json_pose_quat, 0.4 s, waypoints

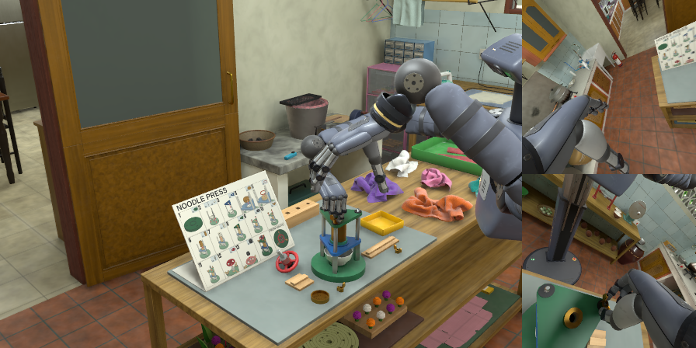R 514 -98 226, 0 0 -100, -68 73 1, 7, tips 16 31 124, 15 62 125, 7 43 69, -10 41 62, -22 40 56. L 414 475 579, 0 0 -100, -100 0 0, 96, tips 15 12 123, 21 -106 124, 4 -106 125, -13 -107 122, -28 -104 102. Base. Camera 317 1412 978, 25 -89 -37, -97 -26 -3
{"right": {"position": [0.514, -0.098, 0.226], "rotation": [0.002, 0.366, -0.931, -0.003], "gripper": 0.007, "thumb": [0.016, 0.031, 0.124], "index": [0.015, 0.062, 0.125], "middle": [0.007, 0.043, 0.069], "ring": [-0.010, 0.041, 0.062], "little": [-0.022, 0.040, 0.056]}, "left": {"position": [0.414, 0.475, 0.579], "rotation": [0.000, -0.707, 0.707, 0.000], "gripper": 0.096, "thumb": [0.015, 0.012, 0.123], "index": [0.021, -0.106, 0.124], "middle": [0.004, -0.106, 0.125], "ring": [-0.013, -0.107, 0.122], "little": [-0.028, -0.104, 0.102]}, "base": [0.000, 0.000, 0.000]}

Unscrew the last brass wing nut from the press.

{"right": {"position": [0.514, -0.099, 0.234], "rotation": [0.002, 0.095, -0.995, 0.002], "thumb": [0.015, 0.031, 0.124], "index": [0.016, 0.063, 0.125], "middle": [0.007, 0.043, 0.072], "ring": [-0.010, 0.041, 0.064], "little": [-0.021, 0.039, 0.057]}, "left": {"position": [0.415, 0.475, 0.579]}}
